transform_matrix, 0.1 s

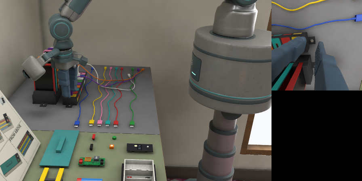R 653 130 65, -3 -7 -100, 39 92 -7, 25. Base. Camera 444 1160 539, -4 -91 -40, -100 2 4
matrix: -0.920 0.391 -0.030 0.653 0.393 0.917 -0.067 0.130 0.001 -0.073 -0.997 0.065; gripper: 0.025
base: 0.000 0.000 0.000

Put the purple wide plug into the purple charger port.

matrix: -0.992 0.066 -0.112 0.651 0.068 0.998 -0.011 0.130 0.111 -0.018 -0.994 0.066
